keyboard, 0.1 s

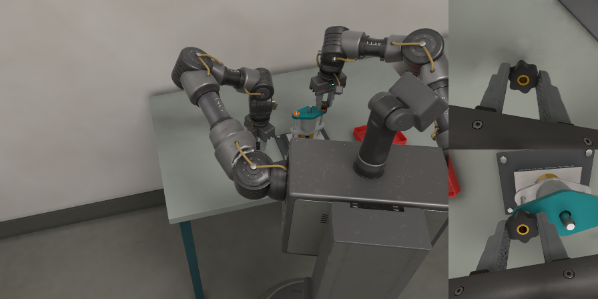R 311 979 1078, 0 100 0, -93 0 -37, 32. L 85 1124 1026, 0 100 0, 63 0 -78, 32. Base. Camera 1172, -3 74 67, 100 4 0

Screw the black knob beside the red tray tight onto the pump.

R> a1 q12 x8 L> f4 x9
